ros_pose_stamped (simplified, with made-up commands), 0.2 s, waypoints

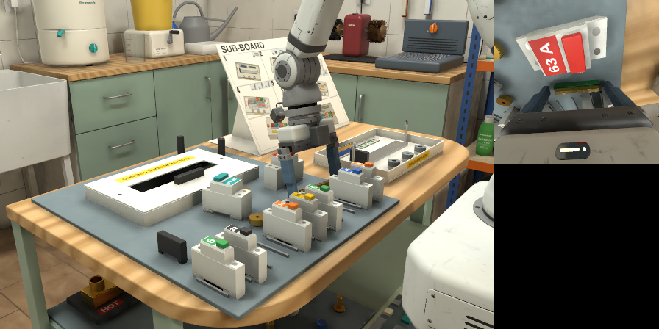R 441 -45 31, -26 6 -96, -20 -98 0, 107. Base. Camera -10 674 373, 62 -71 -34, -76 -65 -1
pose: {position: {x: 0.4408, y: -0.0448, z: 0.0313}, orientation: {x: -0.985, y: 0.101, z: 0.136, w: 0.014}}
gripper: {position: 0.1065}
base: {forward: 0.0000, left: 0.0000, turn_left: 0.000}

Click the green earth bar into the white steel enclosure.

pose: {position: {x: 0.4397, y: -0.0442, z: 0.0241}, orientation: {x: -0.986, y: 0.101, z: 0.135, w: 0.014}}
base: {forward: 0.0000, left: -0.0001, turn_left: 0.000}
